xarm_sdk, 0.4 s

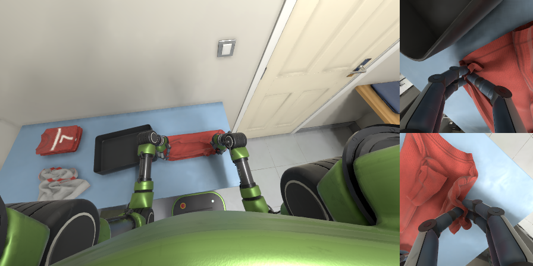R 392 -156 897, -1 0 -100, -77 -64 1, 0, tips 0 -12 144, 12 1 145, -12 1 146. L 414 153 846, -31 0 -95, 78 -57 -25, 0, tips 0 10 145, 12 -3 147, -12 -4 146. Base. Head -8 62. Camera 96 -9 1703, 46 -7 -88, -14 -99 0
right.set_servo_cartesian([391.9, -155.8, 896.8, 179.6, 0.3, -50.1])
right.set_gripper_position(0)
right.move_thumb(0.0, -11.7, 143.7)
right.move_index(11.5, 0.9, 145.0)
right.move_middle(-11.5, 1.4, 146.5)
left.set_servo_cartesian([413.7, 152.8, 845.8, -165.3, 10.1, 56.4])
left.set_gripper_position(0)
left.move_thumb(0.0, 9.9, 144.9)
left.move_index(11.5, -3.5, 147.1)
left.move_middle(-11.5, -3.6, 146.1)
base.move(0.0, 0.0, 0.0)
head.move(-8.1, 62.0)

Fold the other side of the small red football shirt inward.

right.set_servo_cartesian([432.8, -155.1, 889.5, 173.6, 5.7, -50.4])
right.move_thumb(0.0, 14.2, 128.8)
right.move_index(11.5, -18.1, 133.3)
right.move_middle(-11.5, -21.9, 132.2)
left.set_servo_cartesian([416.9, 152.5, 845.8, -165.3, 10.1, 56.4])
left.move_thumb(0.0, -19.2, 126.8)
left.move_index(11.5, 21.7, 132.0)
left.move_middle(-11.5, 18.9, 133.3)
base.move(0.1, -0.2, 0.0)
